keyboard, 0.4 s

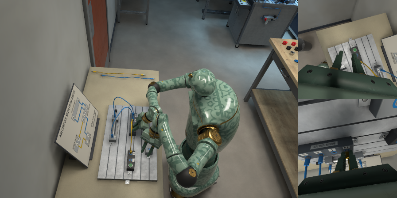R 0 1246 862, -60 80 -6, 9 0 -100, 12. L 72 1103 612, -29 89 -35, -84 -6 53, 28. Base. Camera 1324, 6 74 67, 100 -8 0

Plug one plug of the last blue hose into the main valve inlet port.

R> r8 x11
